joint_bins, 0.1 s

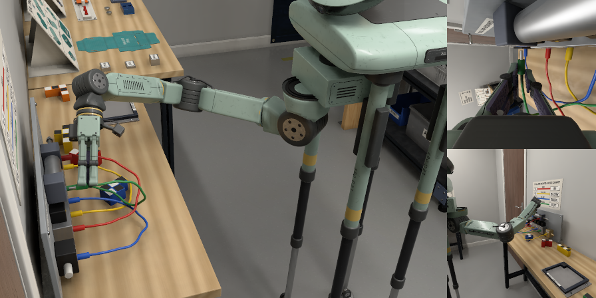R joints 52 85 -64 86 117 -75 41, 819 68 180, 19 77 -61, -1 -62 -79, 13. Torso joints 600. Base. Camera 860 1127 973, -28 -78 -57, -95 32 2

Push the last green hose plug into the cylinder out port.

126 129 128 124 129 126 127 0 128 128 128 128
